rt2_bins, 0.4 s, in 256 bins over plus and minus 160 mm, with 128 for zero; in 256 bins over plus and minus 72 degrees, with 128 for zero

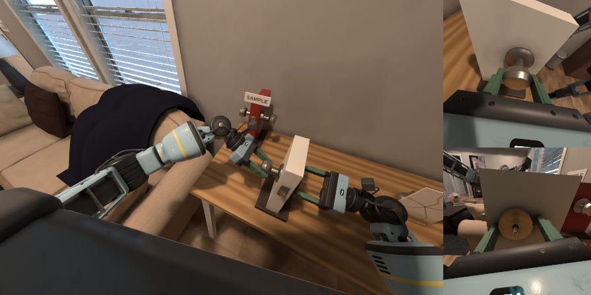R 454 -157 171, 25 97 -1, 93 -24 29, 77. L 477 -54 167, -24 -84 -48, -97 25 5, 54. Base. Camera 146 20 575, 68 17 -71, 24 -97 0

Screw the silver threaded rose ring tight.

0 128 128 128 109 64 135 76 128 128 128 128 128 128 153 128 128 128
